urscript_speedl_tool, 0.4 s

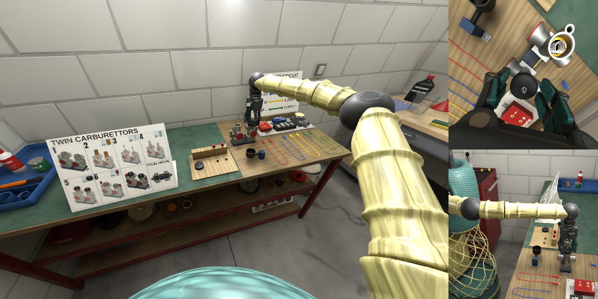R 168 448 821, -1 100 1, -64 -1 77, 60. Camera 591, 0 63 78, 100 0 0

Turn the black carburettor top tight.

speedl(in_tool([0.000, 0.001, 0.001, 0.00, 0.00, 0.01]), a=5)
rq_move(157)
